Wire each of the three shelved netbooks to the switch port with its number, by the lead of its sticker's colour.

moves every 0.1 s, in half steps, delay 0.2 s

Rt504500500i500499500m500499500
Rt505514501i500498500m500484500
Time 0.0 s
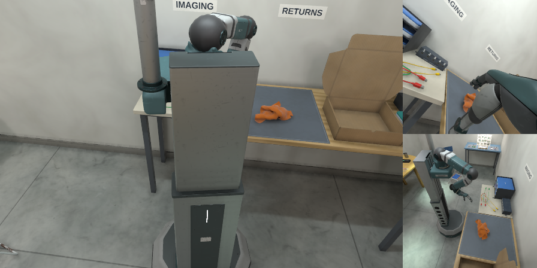C539 R536695534520588543545453576096t515488623i521606624m504606625e545599542

Rt504515502i501484504m500477501
Rt502515501i502477504m499483503
Ri502477503m500478497
Ri500477500m500479495
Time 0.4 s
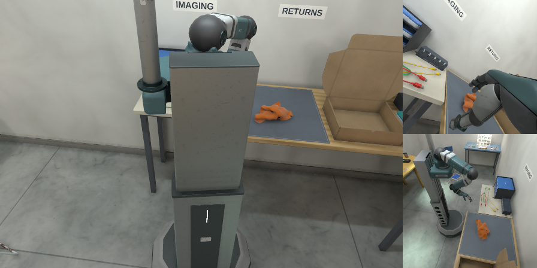C539 R536695534520588543545453576071t520502625i522591628m504586627e545599542

Ri499477498m501479494
Ri498478496m501481492
Ri498479494m501482490
Ri499485494m501483489
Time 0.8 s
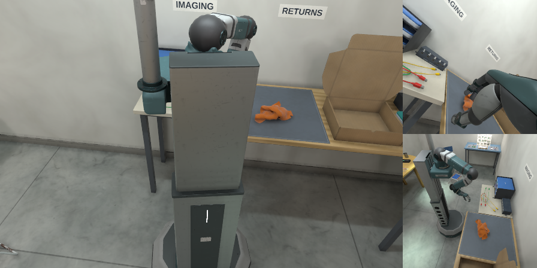C539 R536695534520588543545453576040t520506625i522561627m504560620e545599542

Ri499489494m500485487
Ri499493495m501486486
Ri499495495m501488485
Ri500497497m500490485
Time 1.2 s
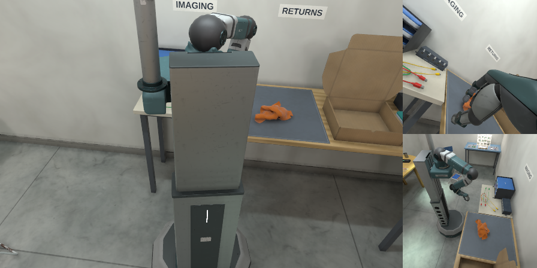C539 R536695534520588543545453576019t521507625i520544618m505537601e545599542

Rm500492485 B500500499
Rm500496488 B500500496
Rm500499490 B500500491
Rm500501493 B500500486
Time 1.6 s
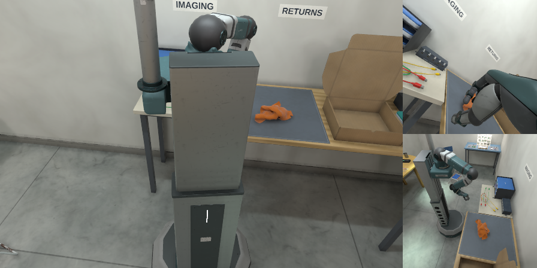C539 R536695533520588543545453575013t521506625i520542616m506528585e546599542

Rm500502494 B500500481
Rm500503494 B500500477
Rm500503494 B500500473
Rm500503495 B500500469
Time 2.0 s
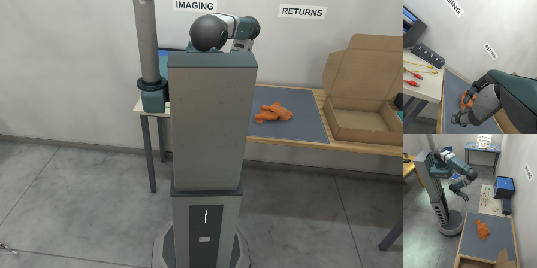C539 R541695532523588542550453573015t521506625i520542616m506531575e550599540

Rm500504495 B500500464
R502500500m500504495 B500500460
Rm500504496 B500500456
Rm500504496 B500500452
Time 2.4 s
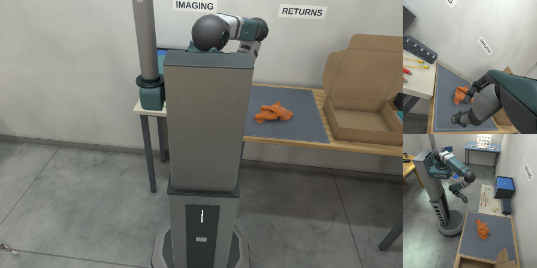C539 R548695528526588539556453568017t521506625i520542616m506536569e559599535

Rm500504497 B500500448
Rm500502498 B500500445
B500500441
B500500437
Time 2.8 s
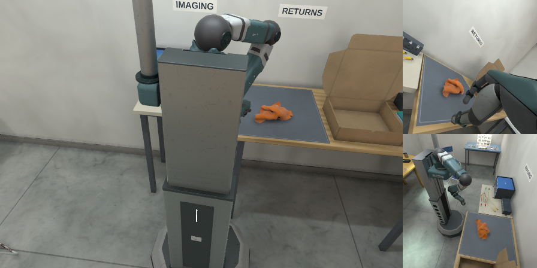C539 R559695521532588535566453559019t521506625i520542616m506540564e570599527

B500500434
B500500432
B500500429
B500500426
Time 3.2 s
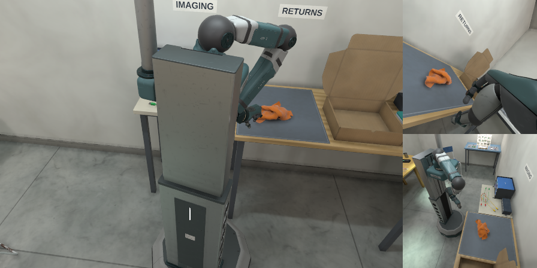C539 R570695510538588528576453545019t521506625i520542616m506540564e583599513

B500500423
B500500420
B500500418
B500500417
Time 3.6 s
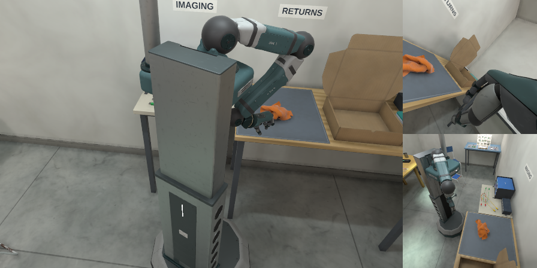C539 R581695495543588519584453527019t521506625i520542616m506540564e594599495

B500500415
B500500413
B500500412
B500500411
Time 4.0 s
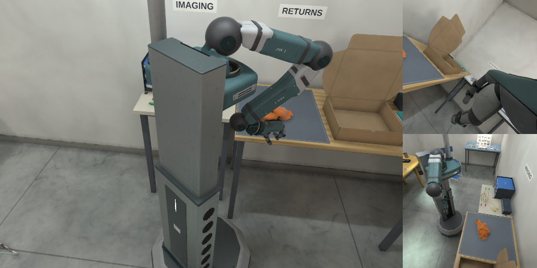C539 R589695476547588508588453506019t521506625i520542616m506540564e601599473

B500500410
B500500409
B500500408
B500500408
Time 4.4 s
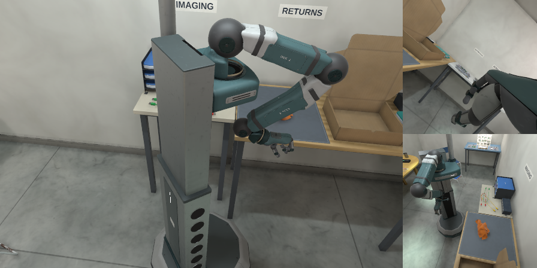C539 R592695451547588494586453480019t521506625i520542616m506540564e603599448

B500500408
B500500409
B500500409
B500500410
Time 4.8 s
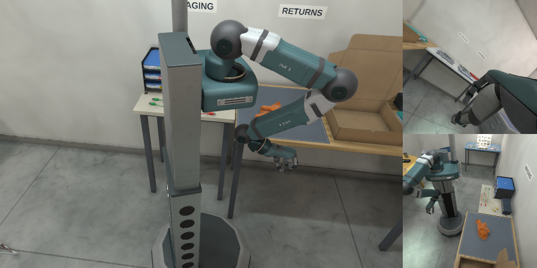C539 R589695431544588483579453461019t521506625i520542616m506540564e598599423

B500500412
B500500413
B500500414
B500500415
